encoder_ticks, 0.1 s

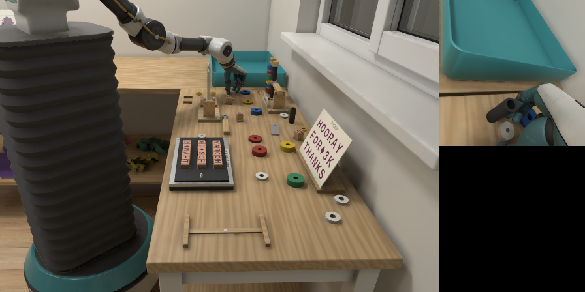R joints 39 -5 42 0 -44 -7, 643 -161 17, 0 0 -100, 99 16 0, 34, tips 15 22 125, 24 71 125, 7 71 125, -10 40 66, -22 39 59. Torso joints 417. Base. Camera -347 -1148 473, 60 65 -46, 74 -67 2
2495,1988,2531,2050,1543,1964,34,15,22,125,24,71,125,7,71,125,-10,40,66,-22,39,59,417,0,0,2048

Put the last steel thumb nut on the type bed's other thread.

2495,1988,2531,2049,1542,1964,23,15,28,124,24,67,125,6,66,125,-10,40,66,-21,39,59,417,0,0,2048
